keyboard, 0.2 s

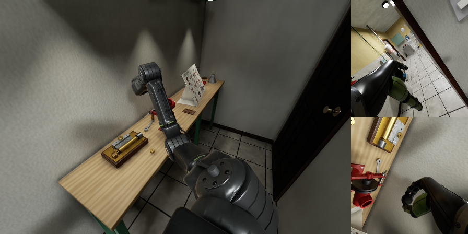R -144 278 671, 19 37 91, -89 45 0, 24, tips 15 27 124, 24 67 126, 6 64 125, -10 43 56, -22 41 51. L -608 271 -122, -40 89 23, 77 46 -44, 72, tips 15 13 123, 15 -106 124, 6 -43 74, -10 -40 66, -22 -39 59. Base. Head -60 34. Camera 613, 0 56 83, 100 0 0

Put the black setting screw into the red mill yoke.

R> x15 B -1 9 0.0
